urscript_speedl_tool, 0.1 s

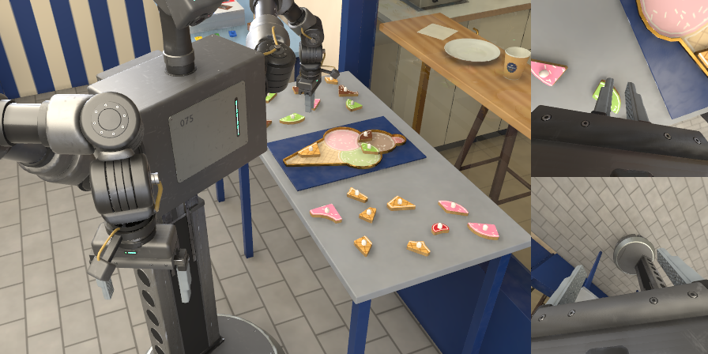R -199 660 584, 0 100 0, -100 0 7, 110. L 129 1018 1736, 0 100 -1, -38 -1 -93, 20. Base. Camera 1945, -2 61 80, 100 3 0

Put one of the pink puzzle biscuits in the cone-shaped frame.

speedl(in_tool([0.000, 0.000, 0.000, 0.00, 0.00, 0.00]), a=5) # right
rq_move(0) # right
speedl(in_tool([-0.036, -0.219, 0.003, 0.07, 0.00, -1.22]), a=5) # left
rq_move(209) # left
set_base([0.000, 0.000, 0.00])
